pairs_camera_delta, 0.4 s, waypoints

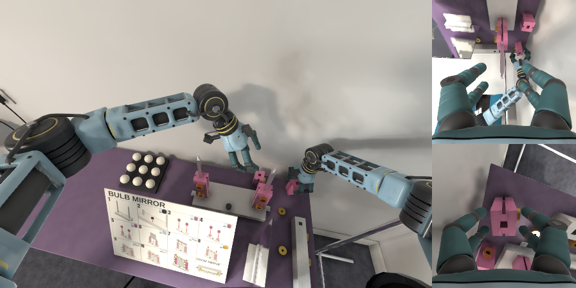R 349 172 799, 0 62 79, 12 78 -61, 55, tips 18 -36 131, 19 36 131, -19 35 131, -19 -36 131. L 102 39 544, 52 60 60, 21 -78 59, 56, tips 18 36 131, 19 -36 131, -19 -37 131, -19 36 131. Base. Head -2 52. Camera 1546, 0 -61 -79

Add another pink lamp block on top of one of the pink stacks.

R: position x=+0 y=+0 z=+0 rotation rx=+0.3 ry=+0.2 rz=-0.2 grip=-10 thumb thumb_x=+0 thumb_y=+5 thumb_z=+0 index index_x=+0 index_y=-5 index_z=+0 middle middle_x=+0 middle_y=-5 middle_z=+0 ring ring_x=+0 ring_y=+5 ring_z=+0 | L: position x=+1 y=+0 z=-1 rotation rx=-0.1 ry=-0.2 rz=+0.2 grip=+1 thumb thumb_x=+0 thumb_y=+1 thumb_z=+0 index index_x=+0 index_y=+0 index_z=+0 middle middle_x=+0 middle_y=+0 middle_z=+0 ring ring_x=+0 ring_y=+0 ring_z=+0 | base forward=+0 left=+0 turn_left=+0.1 | head pan=+0.2 tilt=+0.0
